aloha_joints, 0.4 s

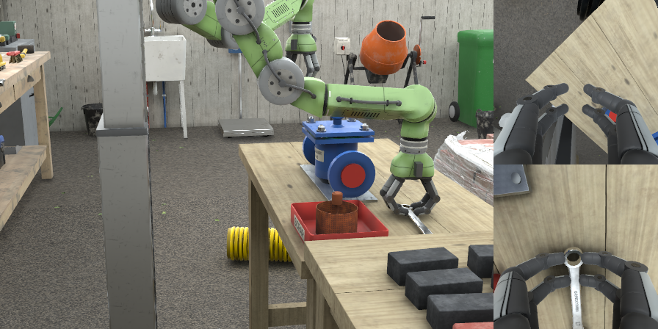R joints 5 20 -2 68 148 103 148, 525 -231 804, 0 1 -100, 100 -8 0, 18, tips 18 -19 131, 18 15 129, -18 12 130, -18 -15 129. L joints 34 -20 72 60 122 146 -135, 408 419 1019, 0 0 -100, 74 -67 0, 22, tips 18 19 147, 18 -19 147, -18 -19 146, -18 19 146. Torso joints 837. Base. Camera -35 -1601 1315, 13 96 -26, 99 -14 -1
[0.599, -0.353, 1.265, 1.041, 2.125, 2.544, -2.354, 0.17, 0.018, 0.019, 0.147, 0.018, -0.019, 0.147, -0.018, -0.019, 0.146, -0.018, 0.019, 0.146, 0.079, 0.351, -0.039, 1.179, 2.585, 1.802, 2.581, 0.15, 0.018, -0.019, 0.131, 0.018, 0.015, 0.129, -0.018, 0.012, 0.130, -0.018, -0.015, 0.129, 0.837, 0.000, 0.000, 0.000]

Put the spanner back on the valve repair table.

[0.597, -0.350, 1.264, 1.039, 2.124, 2.544, -2.352, 0.17, 0.019, 0.018, 0.147, 0.018, -0.019, 0.146, -0.018, -0.019, 0.147, -0.018, 0.019, 0.147, 0.077, 0.355, -0.048, 1.165, 2.597, 1.770, 2.595, 0.17, 0.018, -0.021, 0.131, 0.018, 0.016, 0.129, -0.018, 0.014, 0.131, -0.018, -0.016, 0.129, 0.837, 0.000, 0.000, 0.000]
